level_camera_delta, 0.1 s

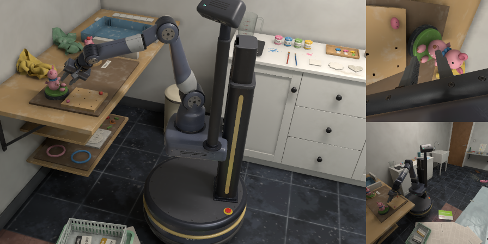R -487 979 1692, -61 75 24, -79 -57 -22, 33. Base. Camera 1095, 3 57 82, 100 -5 0

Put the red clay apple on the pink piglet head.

R520496502487513499500 B500500500
